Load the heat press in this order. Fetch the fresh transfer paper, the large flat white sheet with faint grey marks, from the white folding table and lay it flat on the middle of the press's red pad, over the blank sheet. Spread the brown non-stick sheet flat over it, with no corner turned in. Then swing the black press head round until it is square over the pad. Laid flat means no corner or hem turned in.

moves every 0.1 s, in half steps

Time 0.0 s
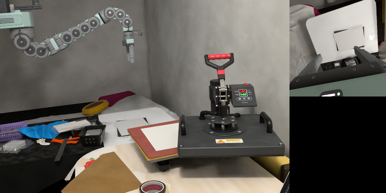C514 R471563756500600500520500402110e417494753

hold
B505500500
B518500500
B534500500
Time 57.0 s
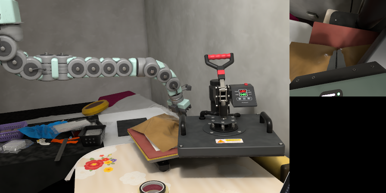C514 R542631612525593526567503425002e471547582

hold
hold
R496504499
hold
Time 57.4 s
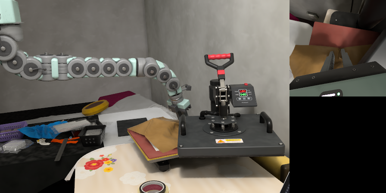C514 R541631613525593526567503426027e471547582

hold
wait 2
R497502497
R496488499
R493470499499502502500e496468520
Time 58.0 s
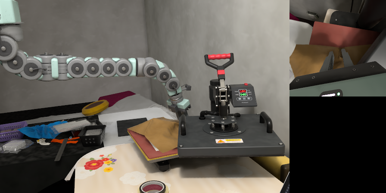C514 R541631612525593526567503426028e471546583

R487454502496508505500
R479448500493512508500
R467454495491520513500
R460458491487526518500
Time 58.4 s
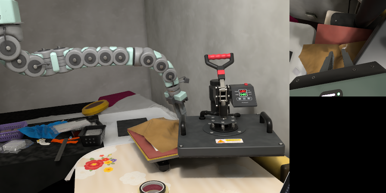C514 R538622612523595523562503422028e469533589

R456466486483530520500
R459470486484530518500
R474484488490520512500e490508523
hold
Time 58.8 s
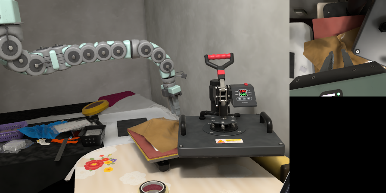C514 R530615610515598509544502410028e466529595

R497500497
hold
hold
R494500498499504502540
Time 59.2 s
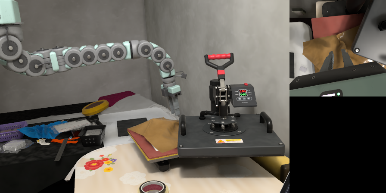C514 R529615609514599508544501410028e466530595

R477496490498516506540
R455492485496528510540
R443492480496536510540
R440496477496538510536
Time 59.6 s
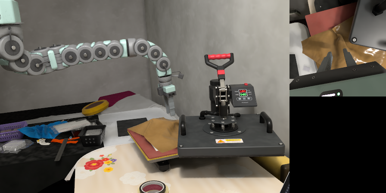C514 R522613606510599505527502404043e461527598

R439500476496538510500
R440498474496538510500
R440498477496538510500
R443504477496538510500
